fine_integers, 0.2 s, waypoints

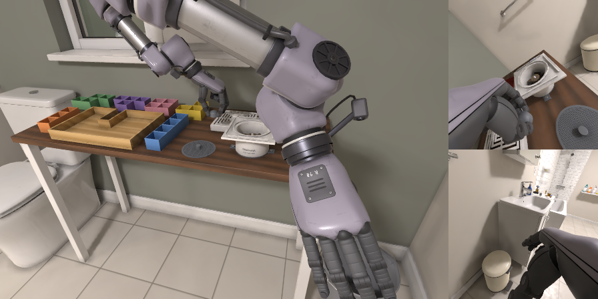R 605 -69 133, 41 15 -90, 35 -94 0, 96, tips 15 -12 123, 26 105 124, 5 106 125, -16 106 122, -40 102 103. L 160 347 99, -1 2 -100, -94 -35 0, 17, tips 15 -29 124, 22 -61 125, 5 -62 126, -12 -43 56, -28 -40 51. Base. Camera 553 -344 427, -40 76 -51, 90 44 -3
60535,-6862,13319,-29419,-5241,-6717,9600,1500,-1206,12306,2592,10543,12444,500,10633,12532,-1610,10618,12174,-3972,10202,10319,15975,34714,9909,-25682,17898,223,1728,1538,-2911,12418,2168,-6089,12516,500,-6190,12575,-1176,-4267,5572,-2775,-4018,5086,0,0,0

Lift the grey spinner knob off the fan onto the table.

60564,-6883,13345,-29417,-5249,-6731,9600,1499,-1201,12307,2592,10539,12445,500,10631,12533,-1610,10615,12175,-3972,10200,10320,13755,35069,9279,-22162,22225,67,294,1880,-5968,11211,2066,-4458,11901,500,-4378,11698,-1165,-4272,5565,-2754,-4025,5080,-14,12,2
